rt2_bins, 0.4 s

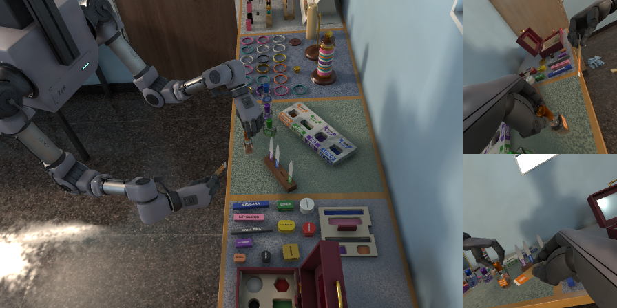R 548 -56 118, 10 91 -41, 96 3 29, 0, tips 15 40 124, 21 52 125, 5 50 125, -12 43 56, -28 40 51. L 585 171 112, 7 -7 -100, -73 67 -10, 11, tips 15 -32 123, 22 -62 125, 5 -55 125, -11 -52 122, -30 -54 110. Base. Camera 971 -648 1083, -32 56 -77, 92 38 -11

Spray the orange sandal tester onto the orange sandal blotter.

0 128 128 128 128 128 128 255 128 128 128 128 128 128 128 128 128 128 128 128 128 128 128 128 128 117 128 128 128 218 126 141 132 129 116 132 128 126 129 128 126 128 128 126 128 128 128 128
